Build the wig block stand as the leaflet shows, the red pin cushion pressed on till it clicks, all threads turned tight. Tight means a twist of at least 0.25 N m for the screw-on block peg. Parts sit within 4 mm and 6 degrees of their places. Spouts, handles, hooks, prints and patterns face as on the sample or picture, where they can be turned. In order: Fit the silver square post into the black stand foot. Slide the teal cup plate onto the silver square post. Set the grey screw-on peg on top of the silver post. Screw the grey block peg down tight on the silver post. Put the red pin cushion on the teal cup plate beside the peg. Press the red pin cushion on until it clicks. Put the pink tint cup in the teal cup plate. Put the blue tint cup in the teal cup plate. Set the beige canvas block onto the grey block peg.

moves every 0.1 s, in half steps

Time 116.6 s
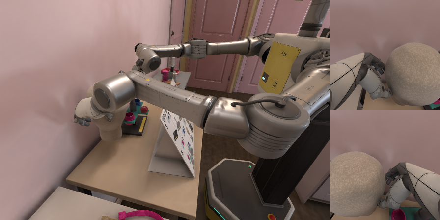C530 R455581410482583447405499531056t513515634i525587635m506586636r489587631e553537489 L450580373501583556600500499056t513485634i524412635m506413636r489413631e561543316

R520428525 L520434581i503507500
R520432527 L522436583
R522434529i503498500 L524440585
R524434530 L526440584
R526436532t501504499i503497500 L528442586i503506500
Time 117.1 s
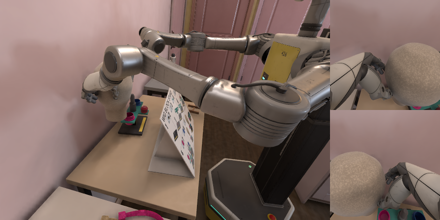C530 R459565423482583447405499532056t513515634i525587635m506586636r489587631e554530506 L453565387500583556600500499056t513486634i525414635m506413636r489413631e559537317

R526438532 L530444588
R527440536 L532446590
R527444538 L531450592t500499500e474482536
R527450540 L531454596i504506500e473482540
R527456544t501504501i502496500 L531458598e475490542
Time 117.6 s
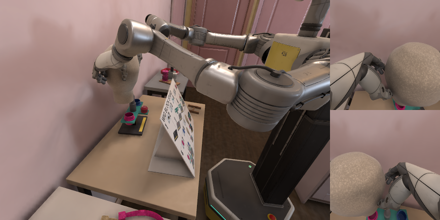C530 R464554438481583447405499532056t513515633i525587635m506586636r489587631e558524522 L458554401500583556600500500057t513486634i525414635m506413636r489413631e555532322

R525464546 L531464600t500499500e473492546
R525472546 L531474602
R521490541 L527492596t500498500i503506500
R516506531i502495500 L524510586
R511512509 L519516563
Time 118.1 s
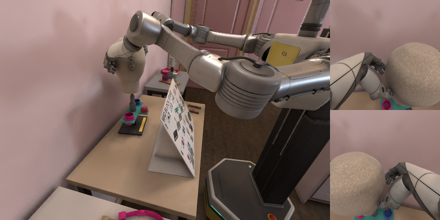C530 R470550457481582447405499532056t513515634i525587635m506586636r489587631e565524537 L463549420500583556600500500056t513485634i525413635m506413636r489413631e551531330

R507512487 L515514543t500498501i502506500
R506504475 L512508529
hold
Ri502494500 L512496527
Lt500497500
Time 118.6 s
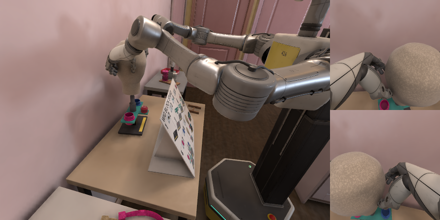C530 R470552459482583447405500532056t513515634i525587635m506586636r489587631e566525538 L464552422501583556600500499056t513486634i525414636m506413636r489413631e550533331

Rt501505500
hold
Ri503494500
R506496470 L512500525504502500500
R508500467500500500500i503493500 L514508523506502500500
R508506467 L514514523
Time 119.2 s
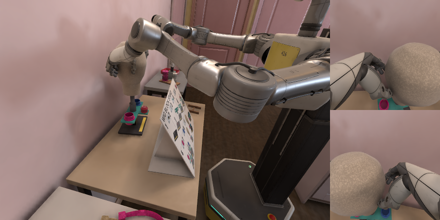C530 R470553459482583448405500532055t513515634i525587635m506586636r489587631e566525538 L464554422501582557600499499056t513485634i525413636m506413636r489413631e551534330

R506510470 L512516525
R506514473 L512514529t501497500
R506512473i502492500 L512514529
R504514474 L512516529
R504520474 L512520527i502507500
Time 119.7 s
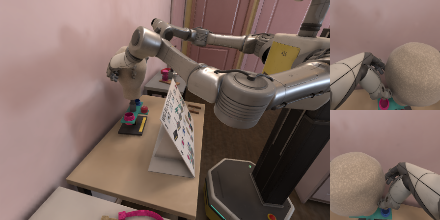C530 R470559458482583448405500533055t513515634i525587636m506586636r489587631e566527538 L464559422501582557600499499056t513485634i525413636m506413636r489413631e551537329

R506524473 L512524529t501496500i502507500
R506524473 L512526529i502507499
R504522472i502492500 L512524527
R506522472 L512524527
R506520473 L512524527e493514517
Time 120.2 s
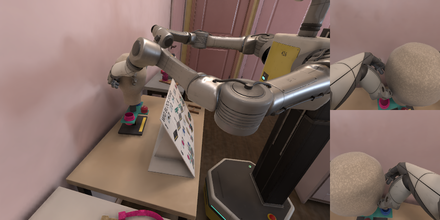C530 R470567458482583448405500533055t513515634i525587636m506586636r489587631e566531538 L464567422501582557600499499056t513485634i525413635m506413636r489413631e552541329

R504518474i502491499e491524481 L510520529e495516516
R504510474 L510508529e493514519
hold
Li502507500
hold
Lt501495500
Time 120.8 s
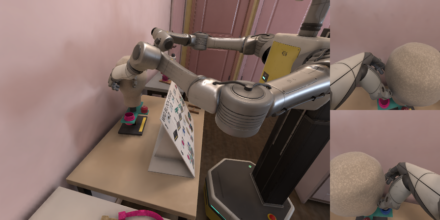C530 R470569458482583448405500533055t513515634i525586635m506586636r489587631e566534538 L464569422501582558600500499056t513485634i525413635m506413636r489413631e552543329

R504496476 L510500523502500500500
R505496484498494502500i502492499m500501500 L511500515502496500500t501496500r500499500
R503496492498492502500t500501500i502496500m500504500r500504500 L513500507t500500501i502503500m500496499r500496500
R504496500t499497500i502501500m500507500r500508500 L510498501502496500500t499504500i502498501m500493500r500492500
R507496508498498500500t499493500i502505501m500509500r500509500 L506498494t499508500i502494501m500491500r500492500
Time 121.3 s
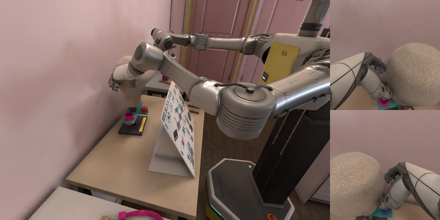C530 R470569459483583447404499529060t512513634i526587635m506592636r489593631e567535539 L465569421500581558600499502061t512487634i526413636m506408635r489407632e553543328

R507496514t499492500i501507500 L503500486t499509499i501492500
R508494526i500507500 L500496474i500493500
R509492539i498505500 L497490462t500502500i498496500r500499500
R512482549i498503500 L499478452i498498500
R514466555 L498466446
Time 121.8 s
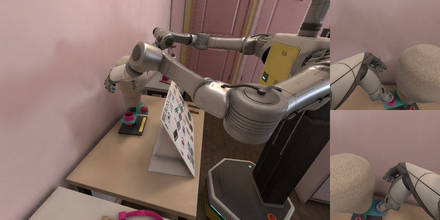C530 R472566468483583446404499529074t511506634i525596636m506596636r489597631e570534545 L464567412500581559600499502075t511494634i525404636m506404635r489404632e556542323

R514460553 L498460448
R511462545 L499462454
R506472534 L500472466
R503482520 L499482480e502484496
R503490510 L499490490
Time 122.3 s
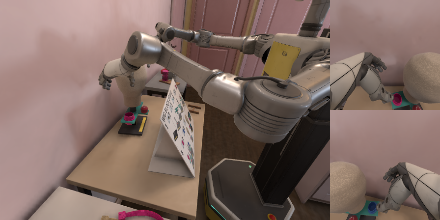C530 R474559478483583446404499529074t511506634i525596636m506596636r489597631e575531551 L463560402500581559600499502075t511494634i525404636m506404635r489404632e558536317

L502494496
hold
R504498500
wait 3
L502498500
R502498500
L502500498
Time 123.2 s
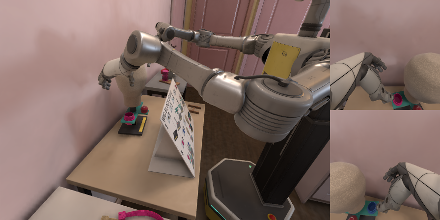C530 R474559478483583446404500529074t511506634i525596636m506596636r489597631e575531552 L463559402500581558600499502075t511494634i525404636m506404635r489404632e559535317

hold
L502498500
hold
R502498500
hold
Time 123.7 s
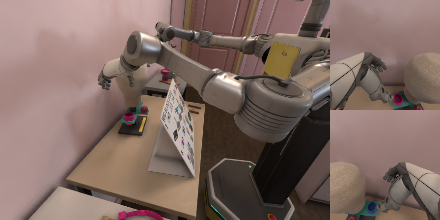C530 R474559478483583446404500529074t511506634i525596636m506596636r489597631e575531551 L463560402500581558600499502075t511494634i525404636m506404635r489404632e559536317

hold
hold
hold
hold
hold
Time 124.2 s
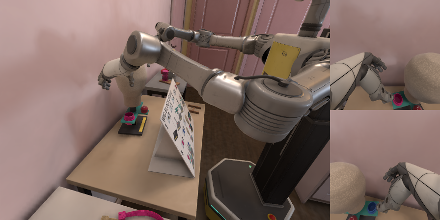C530 R474559478483583446404500529074t511506634i525596636m506596636r489597631e575531551 L463560402500581558600499502075t511494634i525404636m506404635r489404632e559536317

done
